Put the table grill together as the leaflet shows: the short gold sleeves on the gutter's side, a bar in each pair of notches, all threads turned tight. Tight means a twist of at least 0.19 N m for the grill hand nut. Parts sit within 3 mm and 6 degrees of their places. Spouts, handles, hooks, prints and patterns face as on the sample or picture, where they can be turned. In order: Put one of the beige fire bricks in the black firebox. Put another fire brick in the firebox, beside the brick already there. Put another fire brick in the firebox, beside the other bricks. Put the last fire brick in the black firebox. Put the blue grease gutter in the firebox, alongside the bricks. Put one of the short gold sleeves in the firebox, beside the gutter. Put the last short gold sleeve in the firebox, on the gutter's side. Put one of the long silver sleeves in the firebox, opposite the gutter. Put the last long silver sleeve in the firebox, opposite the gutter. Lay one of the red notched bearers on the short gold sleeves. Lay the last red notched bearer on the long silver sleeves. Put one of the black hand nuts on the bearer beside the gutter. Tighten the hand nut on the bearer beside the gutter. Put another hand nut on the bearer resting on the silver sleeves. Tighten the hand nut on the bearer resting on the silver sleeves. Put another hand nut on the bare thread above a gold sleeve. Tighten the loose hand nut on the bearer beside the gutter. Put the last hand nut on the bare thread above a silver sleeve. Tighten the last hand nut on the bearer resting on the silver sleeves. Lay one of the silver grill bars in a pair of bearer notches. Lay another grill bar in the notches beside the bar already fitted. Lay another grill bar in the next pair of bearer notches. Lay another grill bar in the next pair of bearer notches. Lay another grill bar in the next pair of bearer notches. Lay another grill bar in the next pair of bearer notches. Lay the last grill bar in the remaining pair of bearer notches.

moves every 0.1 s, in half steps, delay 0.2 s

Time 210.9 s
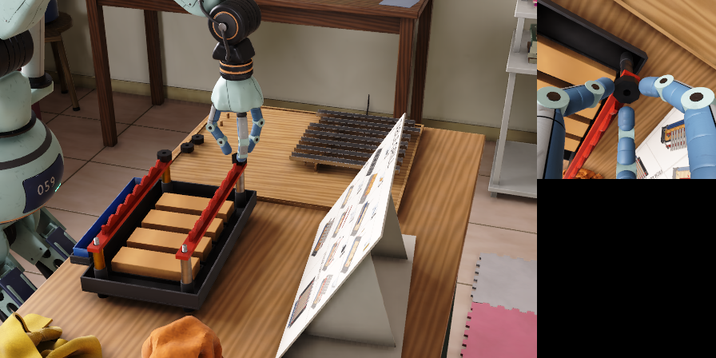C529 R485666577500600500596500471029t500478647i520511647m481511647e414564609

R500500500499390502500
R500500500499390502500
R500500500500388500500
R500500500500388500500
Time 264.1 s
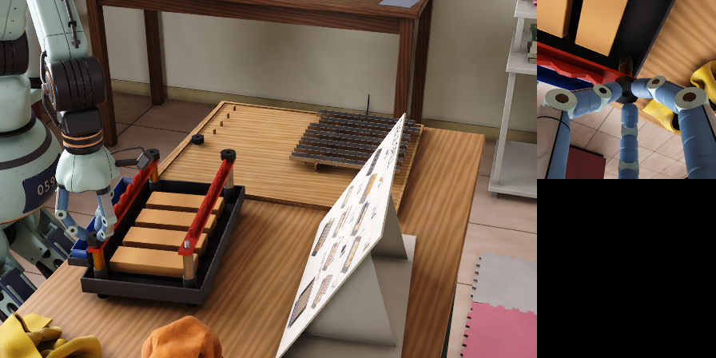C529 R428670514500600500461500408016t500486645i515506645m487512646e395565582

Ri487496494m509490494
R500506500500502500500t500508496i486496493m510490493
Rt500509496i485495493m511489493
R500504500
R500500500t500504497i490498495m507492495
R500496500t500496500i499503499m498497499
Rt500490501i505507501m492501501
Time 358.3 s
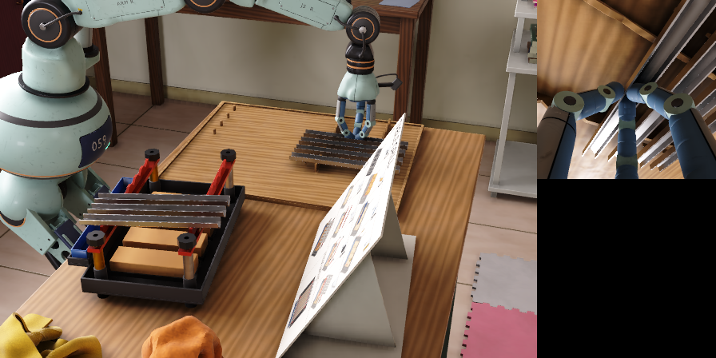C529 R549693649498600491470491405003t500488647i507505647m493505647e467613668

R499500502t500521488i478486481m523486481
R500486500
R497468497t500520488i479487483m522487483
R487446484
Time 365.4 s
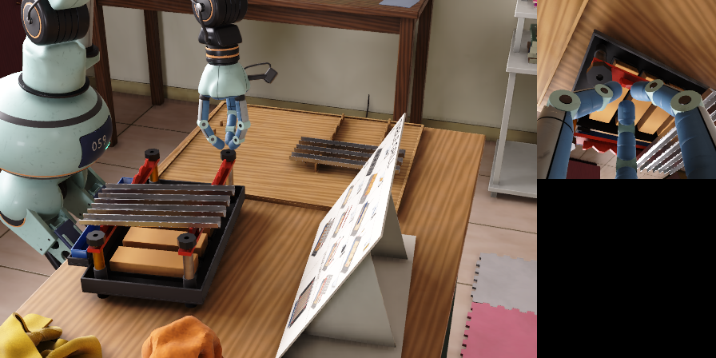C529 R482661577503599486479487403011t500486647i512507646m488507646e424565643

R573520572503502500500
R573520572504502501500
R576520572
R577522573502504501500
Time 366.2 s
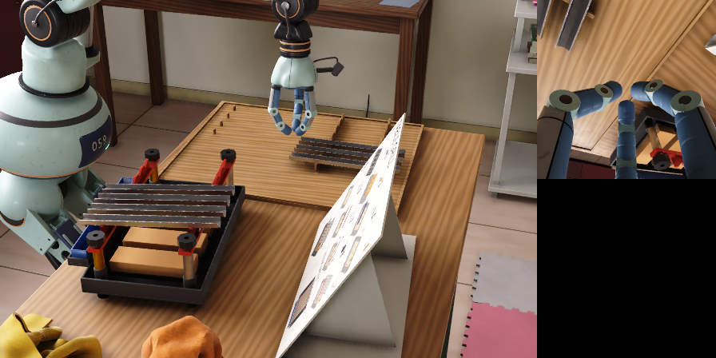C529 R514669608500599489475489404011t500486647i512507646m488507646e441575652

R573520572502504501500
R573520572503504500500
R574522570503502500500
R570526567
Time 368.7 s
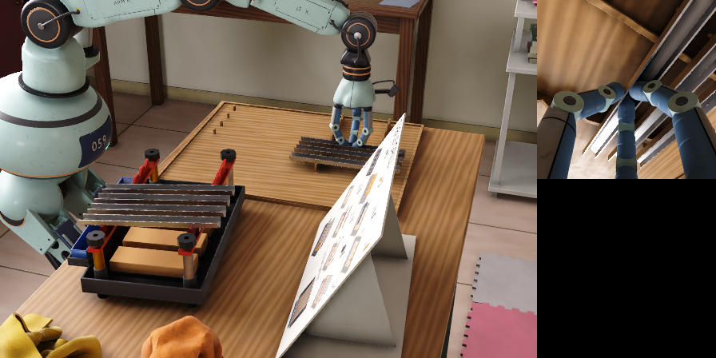C529 R546693640497600491471491405007t500489647i510506647m490506648e465611664

Rt500512494i487491491m514491491
Rt500519489i479487483m521487483
Rt500520488i478486482m522486482
R500494500t500520488
R500480500
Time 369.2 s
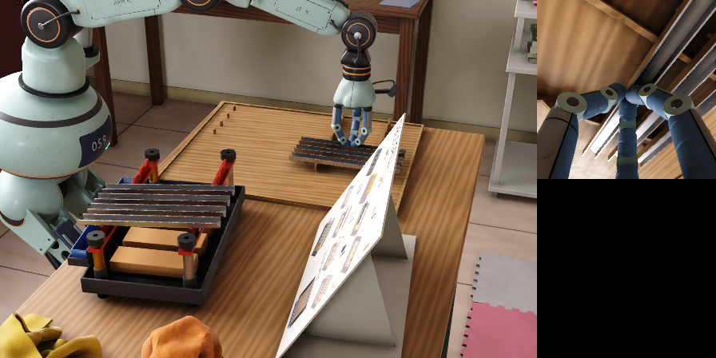C529 R546693640497600491471491405000t500491647i505505646m494505646e465611664

R492458494
R480438481
R459432464498500499500
R440444446498498499500
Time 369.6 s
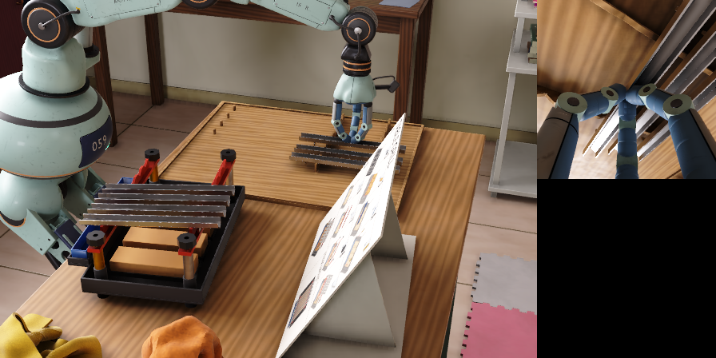C529 R545689639497600491471491405000t500491647i505504645m495504646e464608663

R426454435498496499500
R422460431498496499500
R422462431
R420462430498498499500
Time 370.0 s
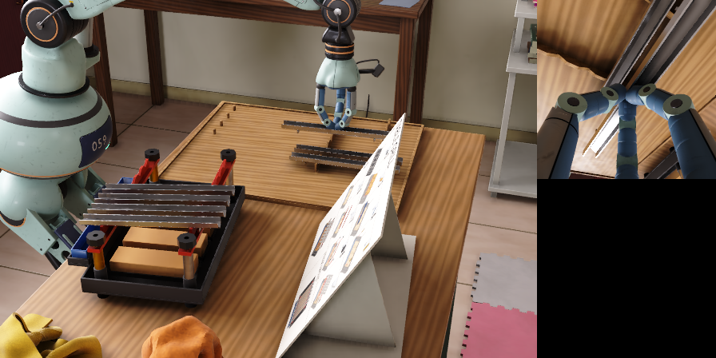C529 R533677628499600490472490404000t500491647i505504645m495504646e455590659

R423462433497496500500
R423460433497496500500
R423460430
R423462433498498499500
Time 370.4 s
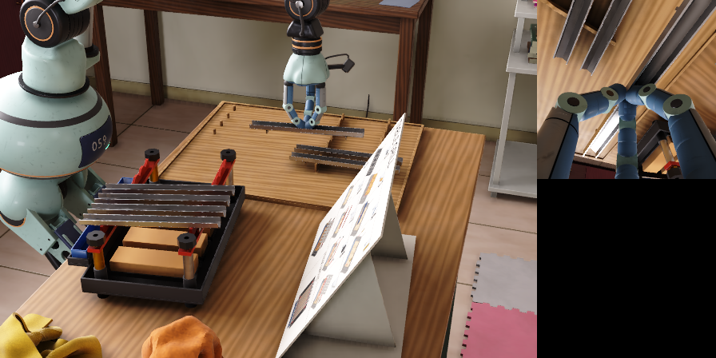C529 R516669613500599489474490404000t500492647i505504645m495504646e443576655

R423464430497496500500
R422464431497496500500
R420470430
R420482430497498500500
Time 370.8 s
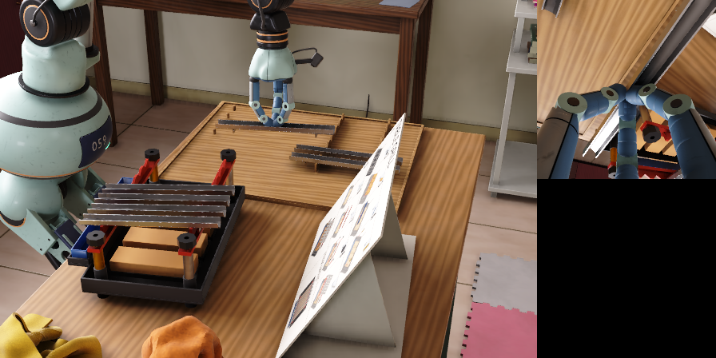C529 R502662600502599488476489404000t500492647i505504645m495504646e432567651

R421490429497496500500
R418494426497496500500
R416496426498498499500
R418496426497498497500
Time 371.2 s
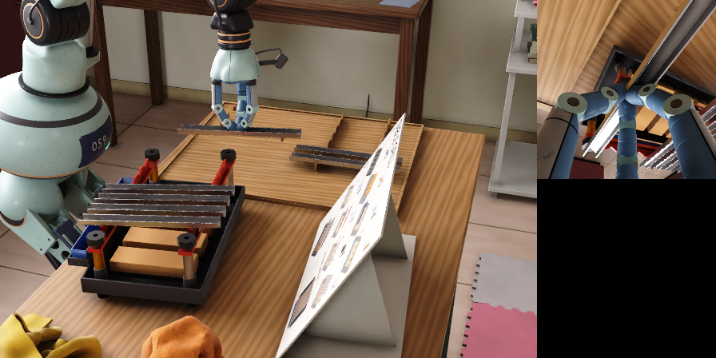C529 R482657583503599486479487403000t500492647i505504645m495504646e424562648

R420498427496496499500
R423502433
R439510448497498500500
R461522466
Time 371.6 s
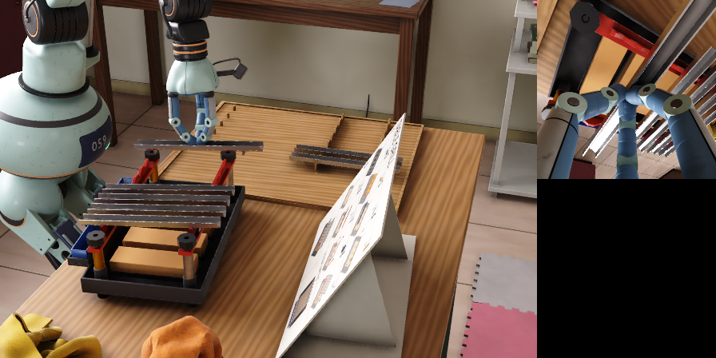C529 R465656566505599485481486403000t500492647i505504645m495504646e417561642

R481522485
R495512496
hold
hold
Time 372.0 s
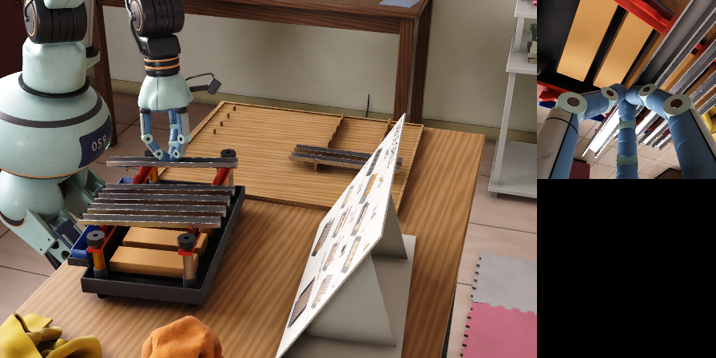C529 R455660558505599484482485403000t500492647i505504645m495504646e415563638

R500498500
R500506500
R502520501
R502528501
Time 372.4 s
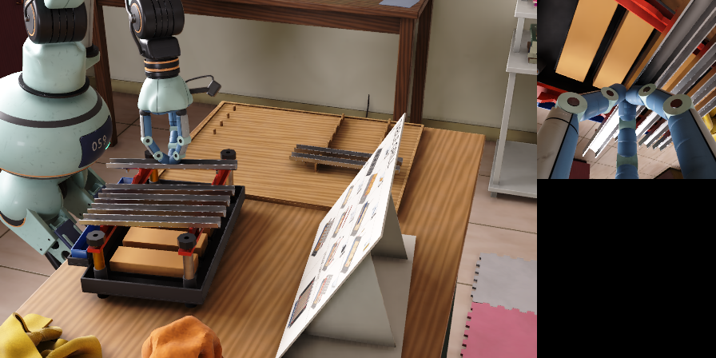C529 R455660558505599484482485403000t500492647i505504645m495504646e415563638

R500524500498500499500
R500520500
R500518500
R502514501
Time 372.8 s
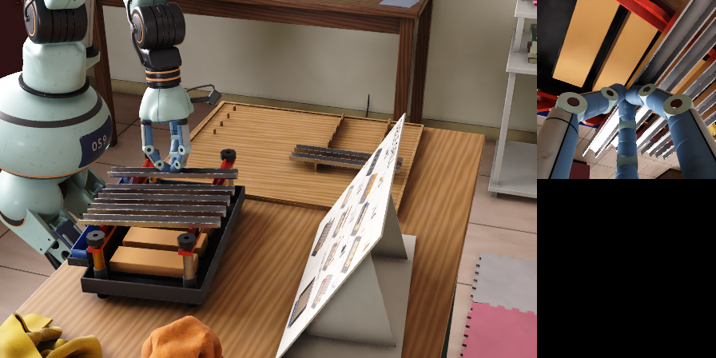C529 R455665558505598483482484403000t500492647i505504645m495504646e416564637

hold
hold
hold
Rt500510495i489493493m512493493
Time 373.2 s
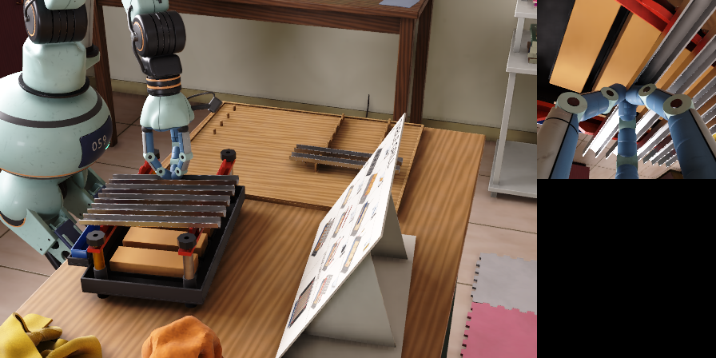C529 R456668558505598483482484403000t500492647i505504645m495504646e416565636

Rt500501500i499500500m501500500
R500496500t500498500i502501500m498501500
Rt500496499i503502499m497502499
Rt500496499i503501499m497501499
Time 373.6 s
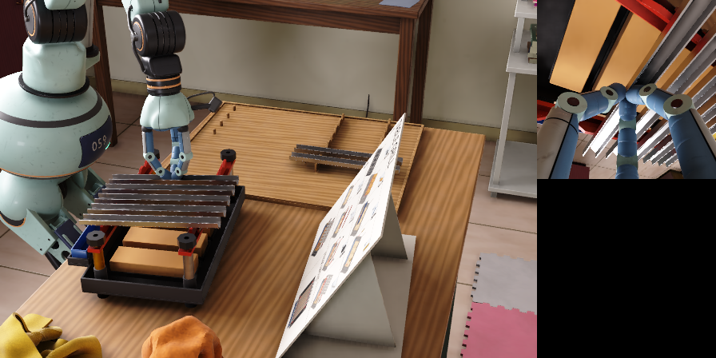C529 R456668558505598483482484403001t500490647i506505646m494505647e416565636

hold
Rt500499500i503501501m497501501
R500498500
R500484500i502500501
R502468501m499500500
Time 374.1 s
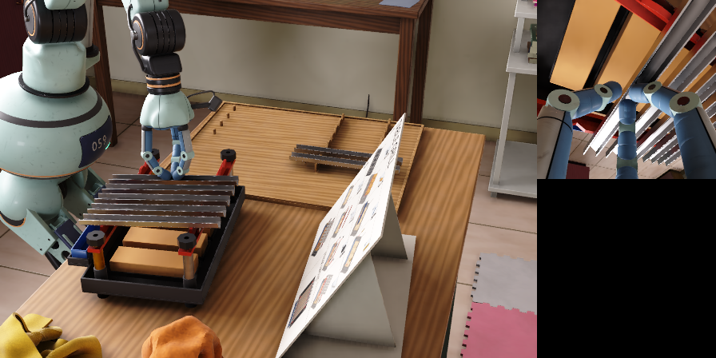C529 R456668558505598483482484403009t500486646i510507646m490507646e416565636

R514452511i501500500m499500500
R531446525502502501500
R556470545
R576500562502502501500
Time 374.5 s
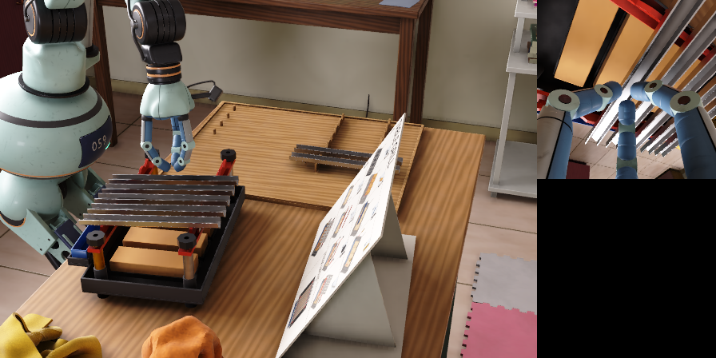C529 R457662559505598483482484403011t500486646i511507646m489507646e415563638

R587514571503504503500
R587516571503504503500
R585516569504504501500
R585516569
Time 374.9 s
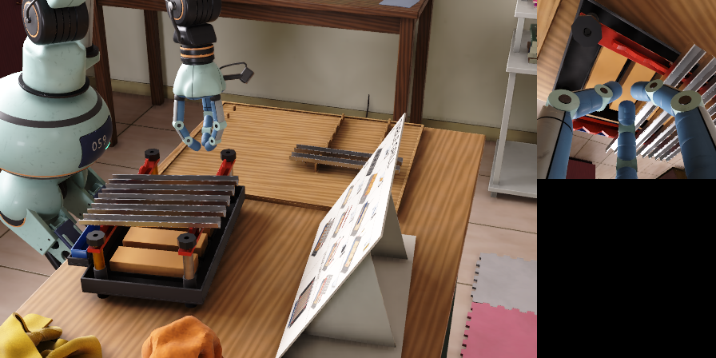C529 R472659572503599484480485403011t500486646i512507646m488507646e420562644

R584520568502502501500
R585524569502504501500
R587524571504504501500
R585524569504504501500
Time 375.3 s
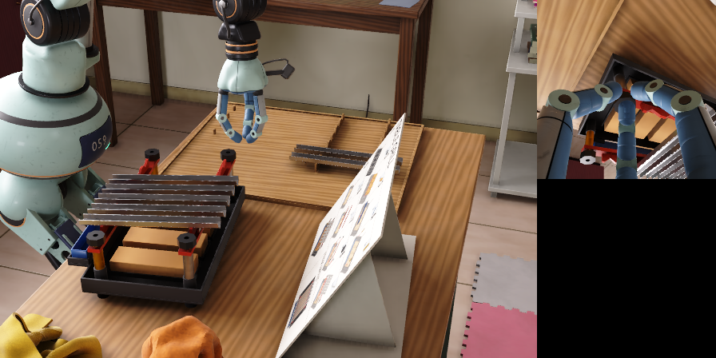C529 R490663587502599486478487403011t500486646i512507646m488507646e429566647

R582526567
R584526568503502500500
R584524568503504500500
R585524569503504500500
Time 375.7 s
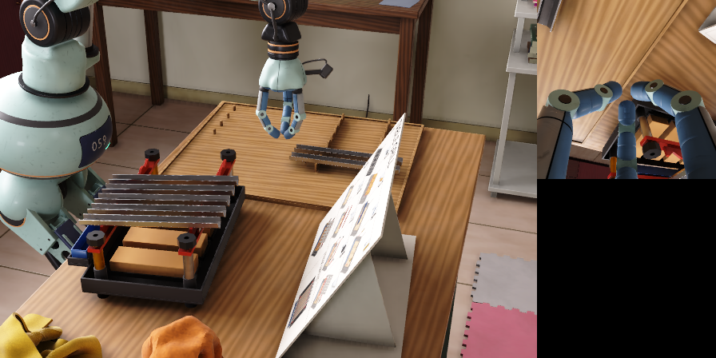C529 R508668602500599488475488404011t500486646i512507646m488507646e439574651

R587526571503504500500
R584526568503504500500
R579528564502502501500
R573530559502502501500
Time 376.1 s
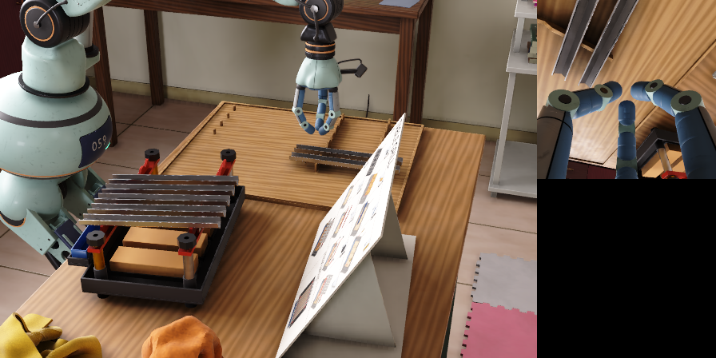C529 R524672615499599489473490404011t500486646i512507646m488507646e451586655

R551534542503502500500
R526534521
R509522505
hold
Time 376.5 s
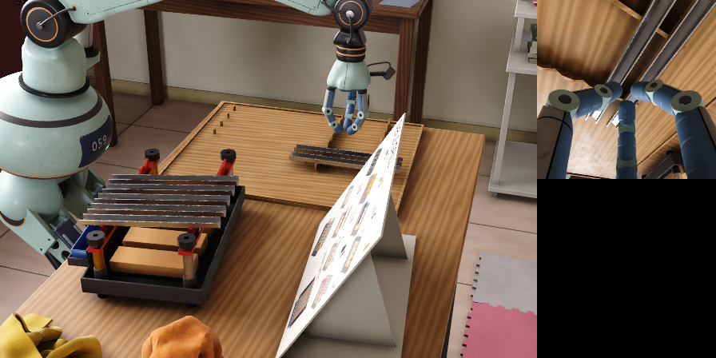C529 R542680629497600491471491405011t500486646i512507646m488507646e461603659

hold
R500498500
hold
hold
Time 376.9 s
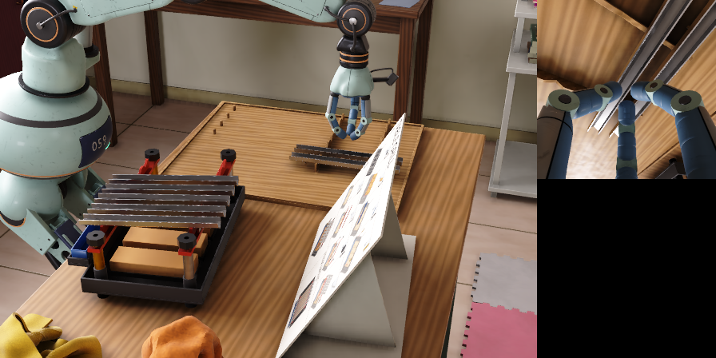C529 R543683630498600492471491405011t500486646i512507646m488507646e462605659

R500518500
R500534500
R500542500
R500538500
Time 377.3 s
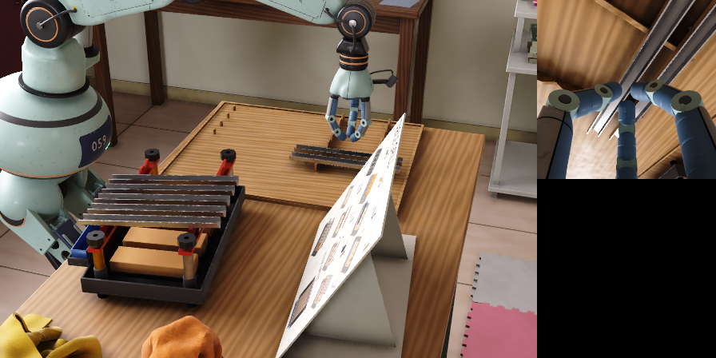C529 R543685630498600492471491405011t500486646i512507646m488507646e462606659

R498534499
R500524500
R500512500
R500504500
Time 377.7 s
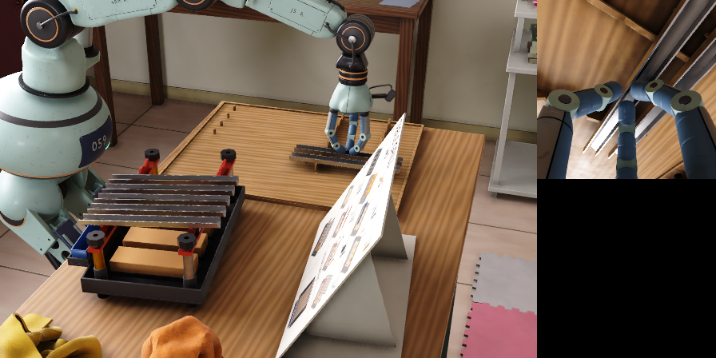C529 R543693630498600492471491405011t500486646i512507646m488507646e463609659

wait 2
Rt500505500i496498500m503498500
hold
Rt500505500i496498500m504498500
Rt500500499i496497500m504497500
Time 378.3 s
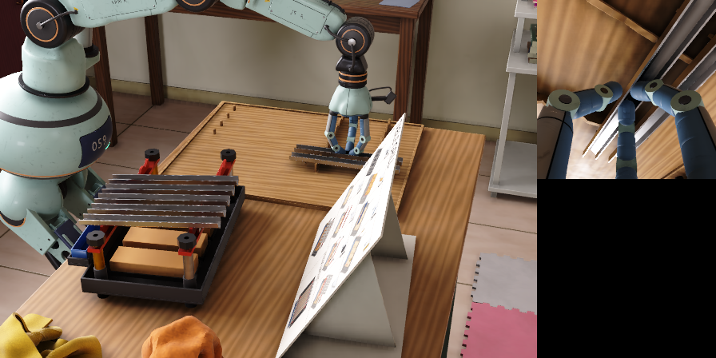C529 R543693630498600491471491405010t500487646i511506646m489507646e463610659

Ri496497500m504497500
Ri496496500m505496500
Rt500504499i496496497m504496497
Rt500511495i487491491m513492491
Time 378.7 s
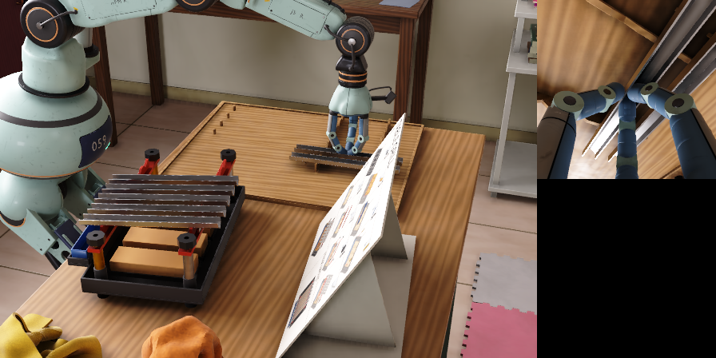C529 R543693630498600491471491405004t500489647i507505647m492506647e463609659

Rt500518490i479487483m521487483
Rt500519489i478486482m522486482
R502496501i478486482
R500480500
R494458495
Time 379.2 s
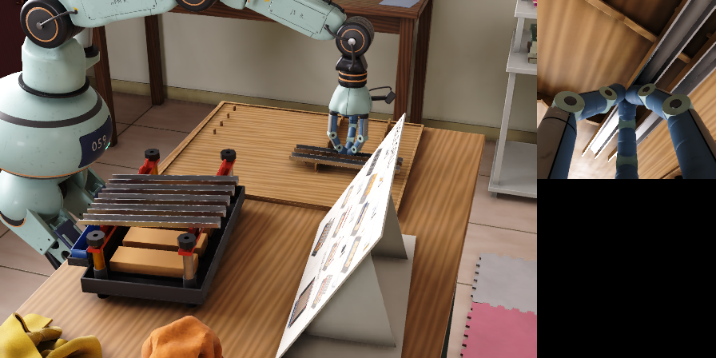C529 R543693630498600491471491405000t500491646i505504646m495504646e463609659

R480436486
R459432472498498499500
R437442454
R422452444498498499500
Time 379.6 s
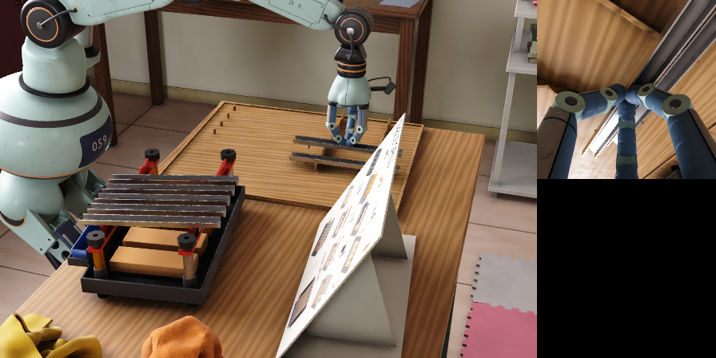C529 R541686629498600491471491405000t500491646i505504646m495504646e461603658

R419458442498496499500
R419458442497496500500
R419458442497496500500
R417456440
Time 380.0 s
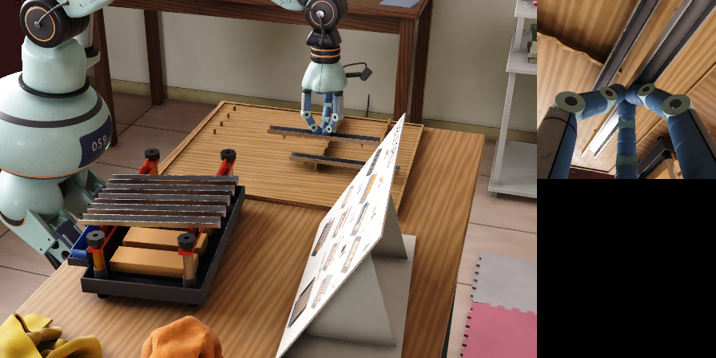C529 R526675617500600490473490404000t500491646i505504646m495504646e450584655

R417458440498498499500
R419458442498496499500
R420458440497496500500
R420462440497498500500
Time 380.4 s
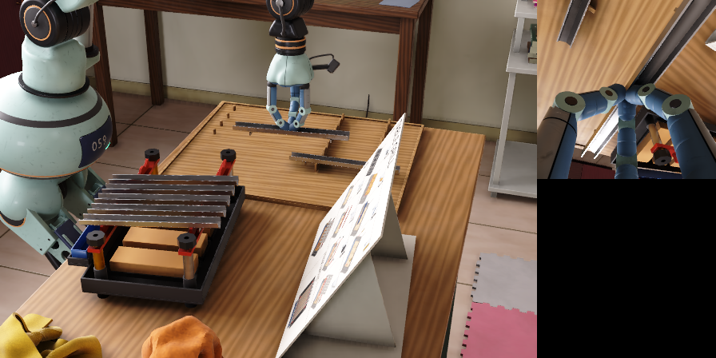C529 R510667606501599489474490404000t500491646i505504646m495503646e438571652

R415468439497496500500
R415476439497496497500
R414486438
R414492438497498500500
